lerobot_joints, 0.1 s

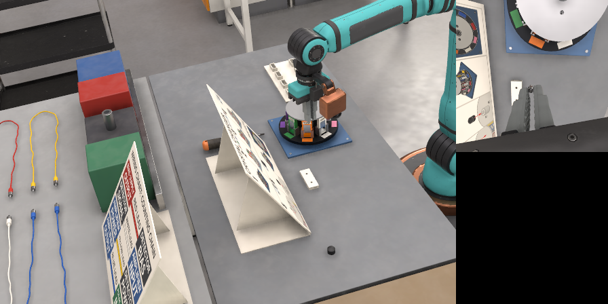R joints -28 -3 97 0 86 -94, 563 264 1022, 0 1 -100, -85 -53 -1, 8. Camera 632 1678 2041, 10 -78 -62, -99 -3 -12
{"j1.pos": -27.6, "j2.pos": -3.1, "j3.pos": 96.6, "j4.pos": 0.3, "j5.pos": 86.0, "j6.pos": -94.1, "grip.pos": 7}

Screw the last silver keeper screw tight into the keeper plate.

{"j1.pos": -21.6, "j2.pos": -6.3, "j3.pos": 100.0, "j4.pos": -0.1, "j5.pos": 86.1, "j6.pos": -117.5, "grip.pos": 0}
